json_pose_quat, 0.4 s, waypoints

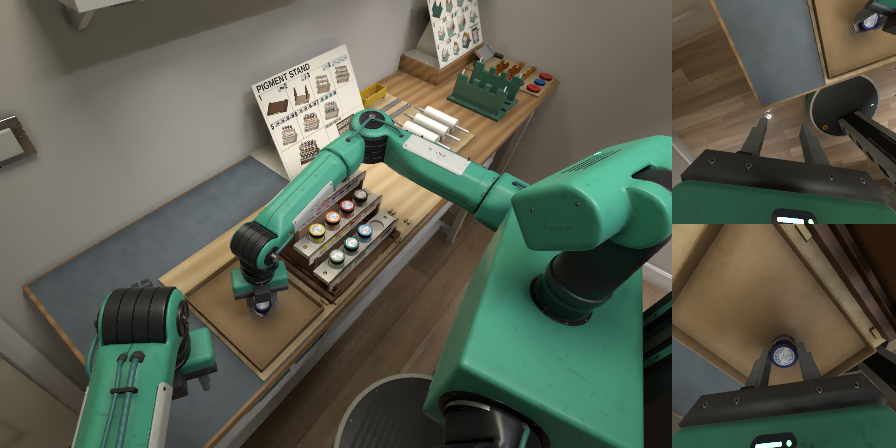R 527 56 47, -1 0 -100, -71 -71 0, 37. L 474 308 219, 0 0 -100, -66 -75 0, 48. Camera 217 407 832, 27 -62 -74, -87 -48 8
{"right": {"position": [0.527, 0.056, 0.047], "rotation": [0.001, -0.924, 0.382, 0.004], "gripper": 0.037}, "left": {"position": [0.474, 0.308, 0.219], "rotation": [0.001, 0.936, -0.352, -0.002], "gripper": 0.048}}

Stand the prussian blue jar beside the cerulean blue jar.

{"right": {"position": [0.527, 0.056, 0.055], "rotation": [0.002, -0.926, 0.378, 0.003], "gripper": 0.027}, "left": {"position": [0.473, 0.308, 0.220], "rotation": [0.000, 0.936, -0.352, -0.002]}}
